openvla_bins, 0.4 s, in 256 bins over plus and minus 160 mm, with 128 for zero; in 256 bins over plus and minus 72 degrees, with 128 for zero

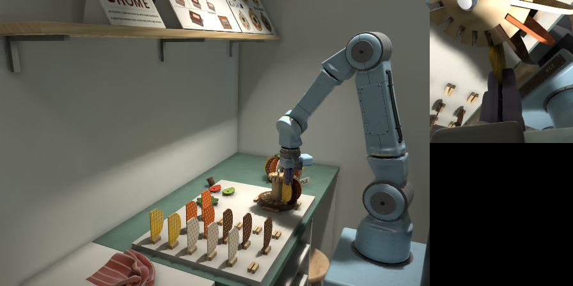R 249 129 1254, 0 97 26, 95 -8 29, 2. Base. Camera 581, 0 -97 -26

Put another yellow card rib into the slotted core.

127 128 130 128 128 128 0 128 128 128
